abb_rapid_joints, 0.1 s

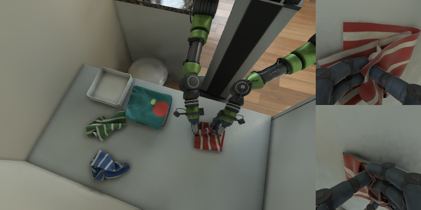R joints -11 -14 90 67 -20 121, 484 -58 44, 34 39 -85, -83 -29 -47, 0, tips 0 -4 141, 12 6 144, -12 7 144. L joints -43 -13 86 -78 -42 -72, 448 22 21, 50 -15 -85, 86 21 47, 0, tips 0 8 142, 12 -8 144, -12 -9 144. Torso joints 768. Base. Camera 709 -109 831, -32 -20 -93, -43 90 -5
T_ROB_R: MoveAbsJ [-11.5,-13.6,90.2,67.0,-20.4,121.2], vmax, fine, tool0;
T_ROB_R: g_MoveTo 0.0;
T_ROB_R: Set_thumb [0.0,-3.9,140.5];
T_ROB_R: Set_index [11.5,6.1,143.6];
T_ROB_R: Set_middle [-11.5,6.8,144.3];
T_ROB_L: MoveAbsJ [-43.0,-13.4,85.9,-78.4,-42.1,-72.0], vmax, fine, tool0;
T_ROB_L: g_MoveTo 0.0;
T_ROB_L: Set_thumb [0.0,7.8,142.1];
T_ROB_L: Set_index [11.5,-7.7,144.3];
T_ROB_L: Set_middle [-11.5,-8.7,144.0];
Set_torso [768.1];
Set_base [0.0,0.0,0.0];

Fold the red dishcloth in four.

T_ROB_R: MoveAbsJ [-12.7,-13.4,89.8,66.8,-19.1,121.7], vmax, fine, tool0;
T_ROB_R: Set_thumb [0.0,13.9,129.5];
T_ROB_R: Set_index [11.5,-9.4,135.7];
T_ROB_R: Set_middle [-11.5,-10.0,136.0];
T_ROB_L: MoveAbsJ [-41.4,-14.3,86.6,-78.9,-40.6,-72.0], vmax, fine, tool0;
T_ROB_L: Set_thumb [0.0,-13.4,129.7];
T_ROB_L: Set_index [11.5,9.4,135.6];
T_ROB_L: Set_middle [-11.5,8.8,135.6];
Set_base [0.2,0.0,0.0];
